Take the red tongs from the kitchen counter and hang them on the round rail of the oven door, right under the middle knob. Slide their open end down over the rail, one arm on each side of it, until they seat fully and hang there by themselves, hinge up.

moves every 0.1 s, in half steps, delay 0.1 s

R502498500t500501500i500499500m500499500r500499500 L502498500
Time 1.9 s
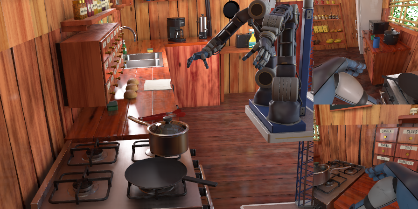C518 R549603724490562422403475493081t513490603i518589604m503590605r489590602e632533729 L584573588428568488481497598081t513510603i518411604m503411605r489410602e655541690

R490502497503504494500t500512501i500488501m500488500r500488500
R473506492506512485500t500511501i500486501
R451514489509522475500t500514501i500487501m500488500r500489500
R433522485512532469500t500512500i500489500m500488500r500489500
R422528482516538468500t500505500i500501500m500495500r500493500
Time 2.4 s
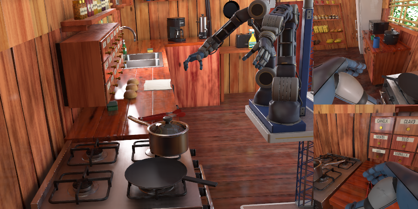C518 R540606722490567427401489504060t513503605i518574606m503577605r489577602e631534728 L584573588428568488480497598081t513510603i518411604m503411605r489410602e654541690

R418534481518542470500t500511500i500494500m500497500r500493500 L504500499
R420536481515544476500t500504500m500495500r500495500
R426536482515544482500i500497500
R433536485514540488500m500498500 L502498500
R445532487513534496500t501516497i500492499m500496499
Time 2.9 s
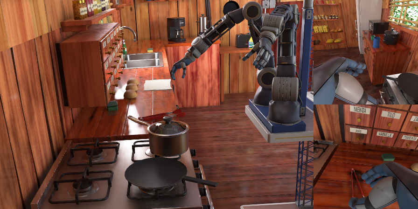C518 R518616718482580443410510541044t513512605i518568606m503568605r490568602e621535727 L584573588428568488481497598081t513510603i518411604m503411605r489410602e655541690

R455528490510528499500t500502500i500498500m500499500
R459526489508526499500t500498500
R457528488508528499500
R453534488508530501500
R450538485509532505500e447542400
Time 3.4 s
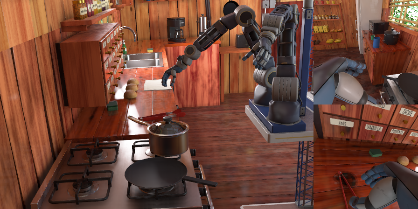C518 R504625716470585457424507565041t513513604i518567606m503567605r490567602e608540715 L584573588428568488480497598081t513510603i518411604m503411605r489410602e655541690

R444544484509534507500e445560380
R438550484511540511500e441590351
R434554481512540516500e444620343
R436556481510538519500e451640356
R442556484510536519500e460654378
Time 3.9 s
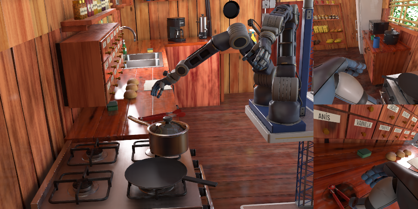C518 R486639712451584478451493587042t513512604i518567606m503567605r490567602e593560681 L583573588428568488480497598081t513510603i518411604m503411605r489410602e655541690

R451548487508530519500
R465538491506522517500
R482520496503512508500
hold
hold
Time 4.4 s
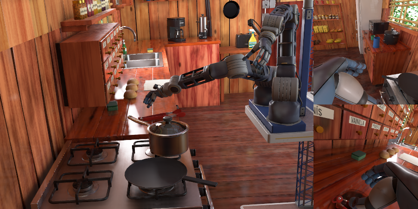C518 R476649710438578494471484594042t513512604i518567606m503567605r490567602e586593659 L584573588428568488480497598081t513510603i518411604m503411605r489410602e655541690

hold
R502498500
hold
hold
R504496501
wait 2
R502502502
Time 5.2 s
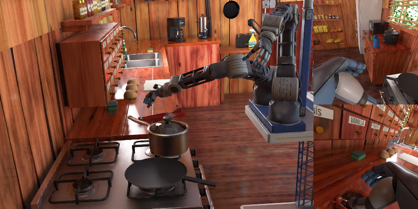C518 R476648710438578494471484594042t513512604i518567606m503567605r490567602e586593659 L584573588428568488481497598081t513510603i518411604m503411605r489410602e655541690

R498516502
R494532501
R492550501500502502500
R492562501
R494562501
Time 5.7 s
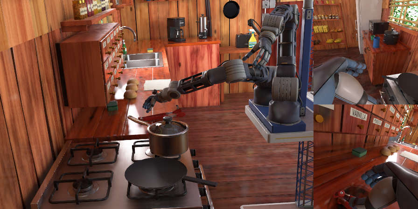C518 R474658710437578495471483594042t513512604i518567606m503567605r490567602e584598658 L584573588428568488481497598081t513510603i518411604m503411605r489410602e655541690

R496552501
R500538500
R502522500
R502508500
hold
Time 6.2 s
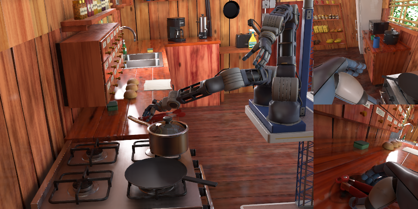C518 R473669710437578495472483594042t513512604i518567606m503567605r490567602e581608658 L584573588428568488481497598081t513510603i518411604m503411605r489410602e655541690

hold
R502500500t500506500i500494500m500494500r500494500
R502502500t500512500i500487500m500488500r500488500
Ri500487500m500488500r500488500
Rt500510500i500492500m500494500r500488500
Rt500496500m500495500r500493499
